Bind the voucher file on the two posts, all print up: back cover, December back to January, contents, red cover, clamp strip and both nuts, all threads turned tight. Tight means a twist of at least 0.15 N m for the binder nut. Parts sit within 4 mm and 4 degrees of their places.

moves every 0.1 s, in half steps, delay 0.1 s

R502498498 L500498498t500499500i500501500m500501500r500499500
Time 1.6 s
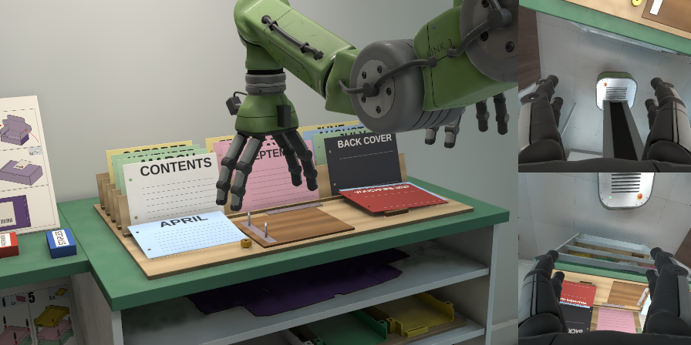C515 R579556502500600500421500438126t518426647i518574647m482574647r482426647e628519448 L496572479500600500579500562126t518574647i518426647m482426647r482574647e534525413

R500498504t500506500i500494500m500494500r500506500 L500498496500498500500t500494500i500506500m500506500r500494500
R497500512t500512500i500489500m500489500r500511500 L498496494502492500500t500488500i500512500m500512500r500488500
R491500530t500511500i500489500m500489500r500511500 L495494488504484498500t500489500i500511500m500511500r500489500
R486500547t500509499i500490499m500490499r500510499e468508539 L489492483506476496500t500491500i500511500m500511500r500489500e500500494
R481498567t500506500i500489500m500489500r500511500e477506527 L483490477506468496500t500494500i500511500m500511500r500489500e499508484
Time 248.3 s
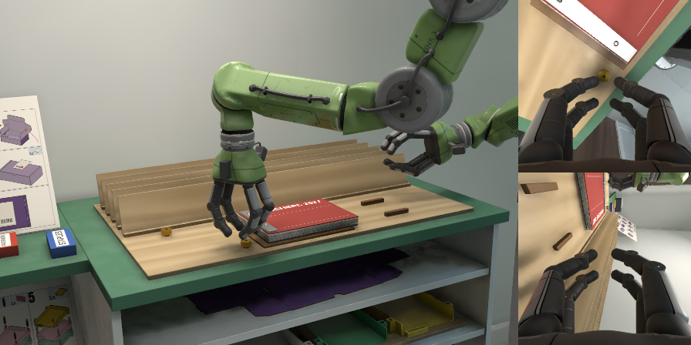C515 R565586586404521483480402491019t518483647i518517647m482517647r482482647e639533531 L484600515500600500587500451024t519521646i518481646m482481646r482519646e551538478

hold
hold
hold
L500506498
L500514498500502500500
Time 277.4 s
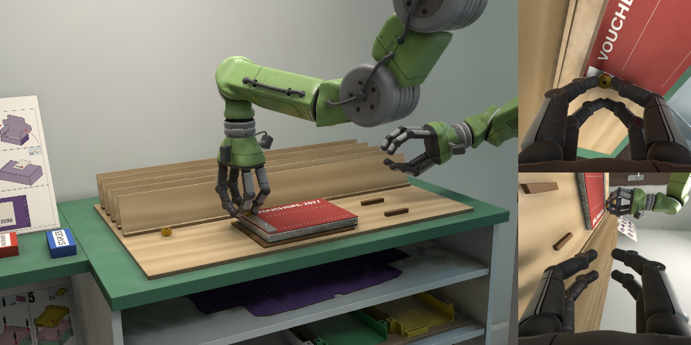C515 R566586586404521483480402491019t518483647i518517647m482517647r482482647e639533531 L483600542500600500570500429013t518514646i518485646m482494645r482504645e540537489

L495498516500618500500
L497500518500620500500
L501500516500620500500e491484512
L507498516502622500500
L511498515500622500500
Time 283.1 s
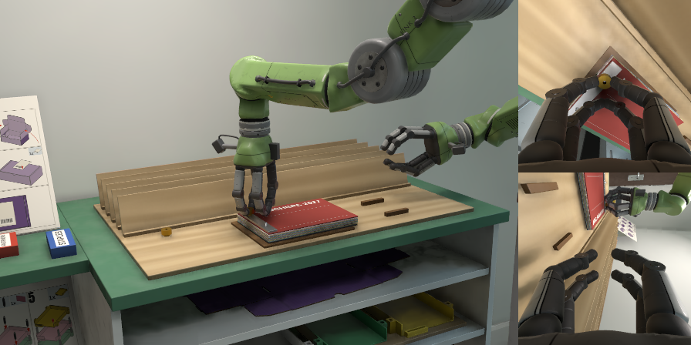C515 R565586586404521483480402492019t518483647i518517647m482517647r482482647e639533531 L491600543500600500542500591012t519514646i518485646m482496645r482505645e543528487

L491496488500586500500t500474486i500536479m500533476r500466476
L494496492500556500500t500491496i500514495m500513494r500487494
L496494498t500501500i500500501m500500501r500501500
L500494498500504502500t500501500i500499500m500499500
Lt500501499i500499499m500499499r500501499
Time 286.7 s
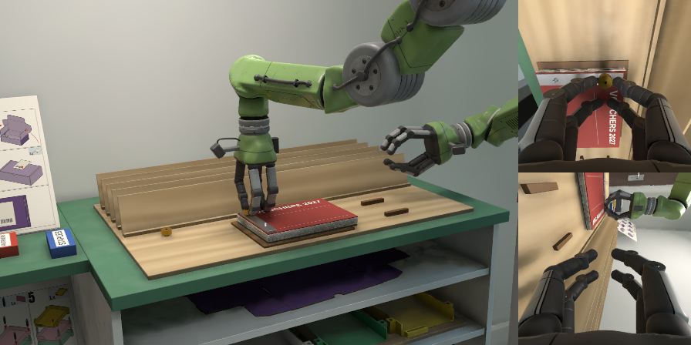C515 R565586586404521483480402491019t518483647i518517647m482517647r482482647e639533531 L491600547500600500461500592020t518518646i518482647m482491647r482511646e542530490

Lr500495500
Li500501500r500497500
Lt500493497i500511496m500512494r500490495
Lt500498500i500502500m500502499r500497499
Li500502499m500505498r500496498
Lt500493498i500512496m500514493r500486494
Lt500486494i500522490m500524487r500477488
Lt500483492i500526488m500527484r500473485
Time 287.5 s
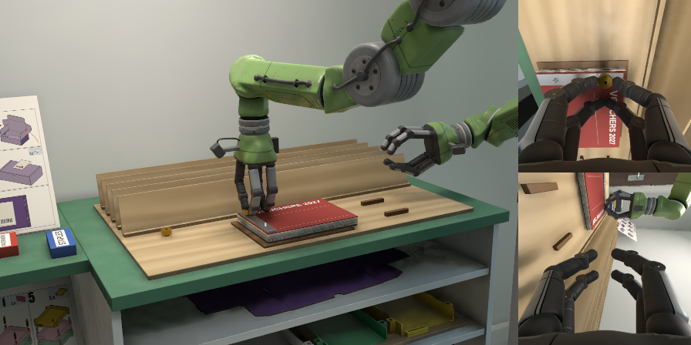C515 R565586586404521483480402491019t518483647i518517647m482517647r482482647e639533531 L491600547500600500461500592017t518517646i518484646m482495647r482507647e542530489

Li500524488r500474485
Li500524488m500527484r500474485
hold
hold
L502498498500518500500t500475487i500535479m500537473r500463474
L502498494500538500500t500469482i500543470m500544463r500456464
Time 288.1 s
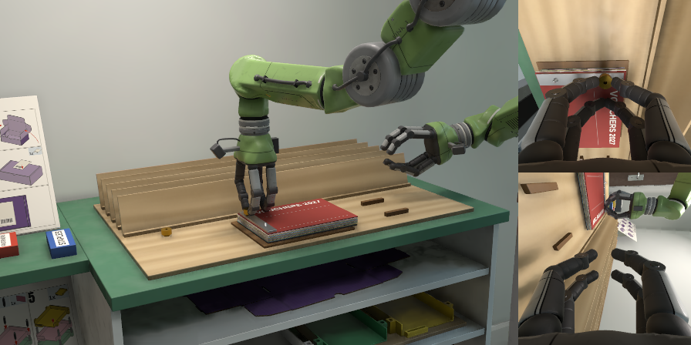C515 R565586586404521483480402491019t518483647i518517647m482517647r482482647e639533531 L491600547500600500460500592014t518516646i518485646m482496647r482506646e542530489

L502498490500564500500t500469481i500544469m500544461r500456463
L503498486500582500500
L501498484502592500500
L499498484502586500500t500476488i500535479m500536474r500464475
L498496490500556502500t500492497i500513495m500514493r500486494
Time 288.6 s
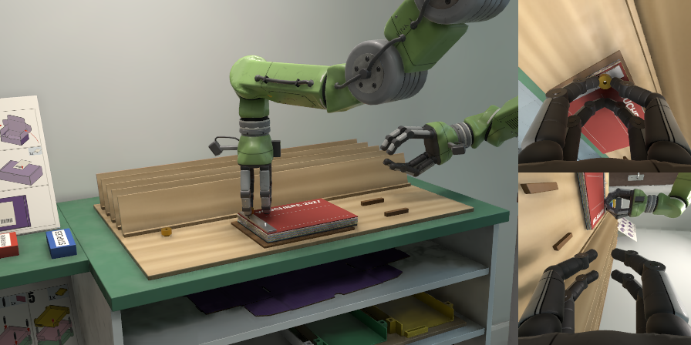C515 R565586586404521483480402491019t518483647i518517647m482517647r482482647e639533531 L491600544500600500516500599013t518514645i518486645m482496646r482505646e543528488

L500496494500524502500t500501500i500500501m500499500r500500501
L500496498i500499500r500501500
Lt500501499i500499499m500499499r500501499
Lt500501499i500499499m500499499r500502499
Lt500505500i500495500m500494500r500506500
Lt500507501i500493500m500489500r500512500
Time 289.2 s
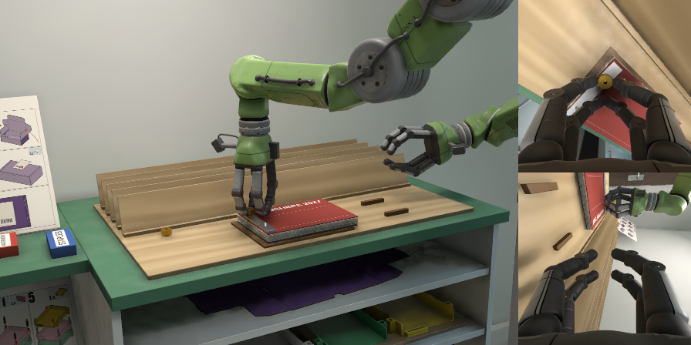C515 R565586586404521483480402491019t518483647i518517647m482517647r482482647e639533531 L490600543500600500540500591019t518518645i518483646m482493647r482508646e543528487

Lt500505501i500495500m500487500r500511500
L502498498500496500500t500501501i500499500r500508500
L504498502500476500500t500498500i500502500
L504500506500450500500t500497500
L503500512500416500500
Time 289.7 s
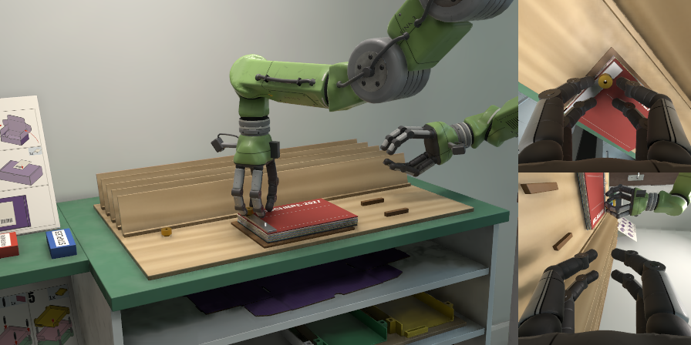C515 R565586586404521483480402491019t518483647i518517647m482517647r482482647e639533531 L490599543500600500538500592030t518523646i518478646m482480646r482520647e543528487

L501500516500392500500
L499498518500380500500i500500501
L495498516500376500500
L491498514500376500500
L487498511500380500500t500498500i500503500m500503500r500497500e487500513
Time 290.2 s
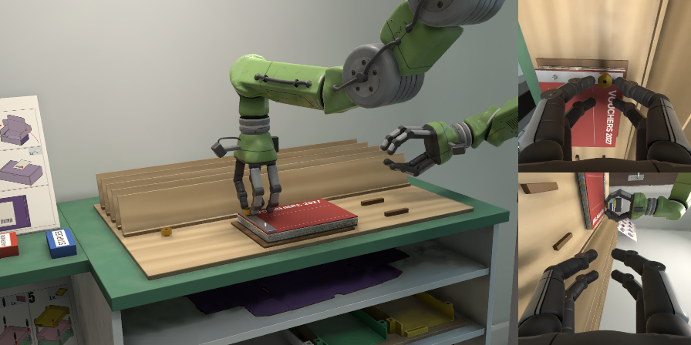C515 R565586586404521483480402491019t518483647i518517647m482517647r482482647e639533531 L491599547500600500456500590026t518521646i518479647m482479647r482521647e541530490

L488498505500400500500t500496501i500506500m500505500r500495500
L490498502500426500500r500495500
L496500500500460500500t501496500i500506500m500505500r500495500
Lt501494500i500501500m500505500r500495500
Lt500499499m500505500r500495500
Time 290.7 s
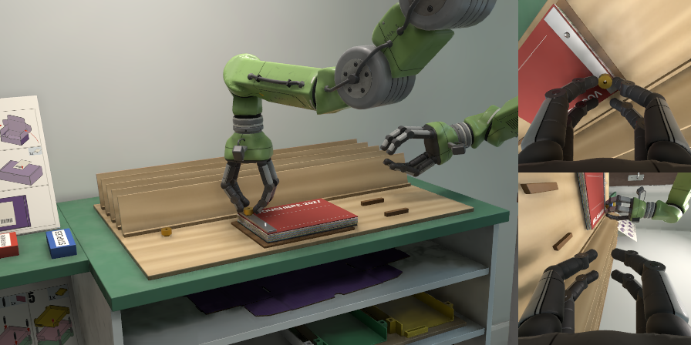C515 R565586586404521483480402491019t518483647i518517647m482517647r482482647e639533531 L488599549500600499403501524017t518517647i518484647m482484647r482516647e539531492

Lt500499499m500505500r500495500
Li500501499m500505500r500495500
Lm500505500r500495500
L502500500t500499500m500505500r500495500
Li500502499m500501499r500498499
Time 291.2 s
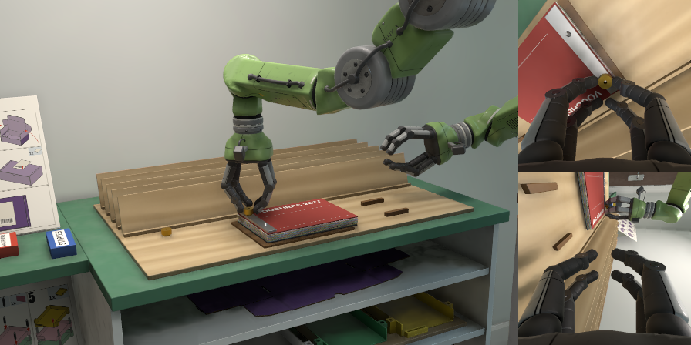C515 R565586586404521483480402491019t518483647i518517647m482517647r482482647e639533531 L488600549500600499403501524017t518517647i518484647m482491647r482508647e539531492

L500500498t500492497i500512496m500510495r500490495
L500500498t500485493i500521491m500519489r500481489
Lt500481491i500526487m500524486r500476486
L502500500502502500500t500482492
L504500498502520500500
L506498496500544500500i500525488r500478487
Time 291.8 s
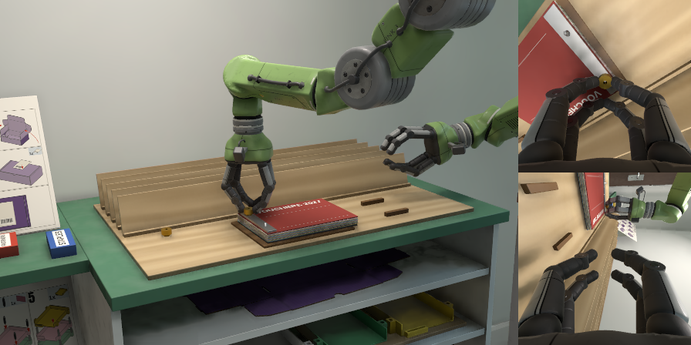C515 R565586586404521483480402491019t518483647i518517647m482517647r482482647e639533531 L488600550500600500403501524013t519515646i518486646m482495645r482505645e539531492

L510498492500574500500
L512500491500596500500
L513500487500606502500
L511500485500608502500
L509498484500608500500
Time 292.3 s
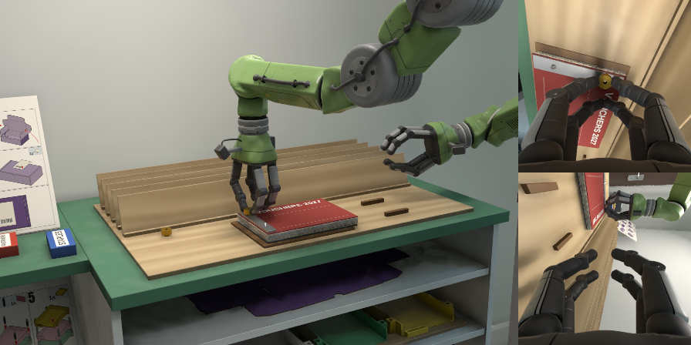C515 R565586586404521483480402491019t518483647i518517647m482517647r482482647e639533531 L490600547500600500445500584013t519515646i518486646m482495645r482505645e541530490

L505498482500610498500
L501498482500610498500
L499500482500606500500
L497500486500588500500
L496498490500564500500
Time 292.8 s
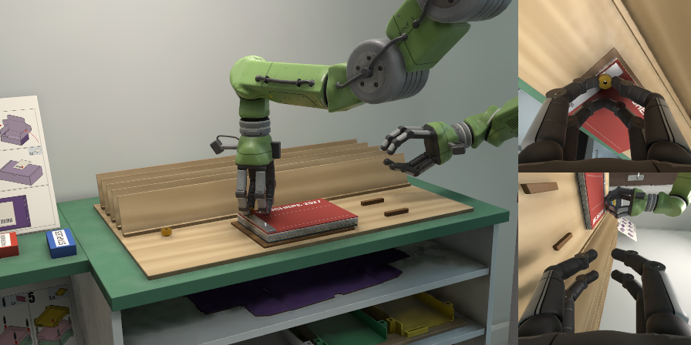C515 R565586586404521483480402491019t518483647i518517647m482517647r482482647e639533531 L491600543500600500535500594013t519515646i518486646m482495645r482505645e543528488

L498498494500536500500
hold
hold
hold
L500500496500518500500t499474486i501536478m500533477r500467476
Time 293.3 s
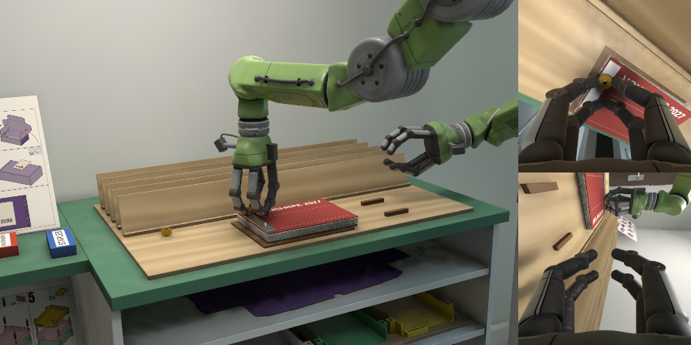C515 R565586586404521483480402491019t518483647i518517647m482517647r482482647e639533531 L490600543500600500555500584013t519515646i518486646m482495645r482505645e543527487

L496500494500538500500t499468481i501544470m500540468r500460468
L494498492500564500500t499468480i501544469m500540467r500460467
L490498492500582500500m500540467
L488498491502592500500e496484502
L488498493502588500500t500475487i501536479m500532478r500467477
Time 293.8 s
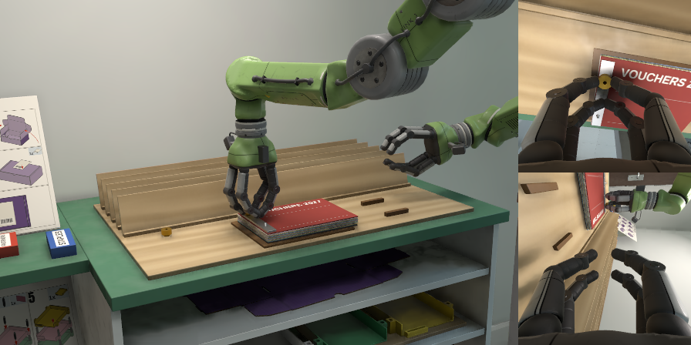C515 R565586586404521483480402491019t518483647i518517647m482517647r482482647e639533531 L489600541500600500587500548012t518514645i518486646m482495645r482504645e543527487

L492496496500558500500t500491497i500514495m500512494r500487494
Lt500501500i500500501m500500501r500501500
Lt499501500i500499500m500499500
Lt499501499i500499499m500499499r500501499
L502498498t499501499i500499499m500498499r500501499
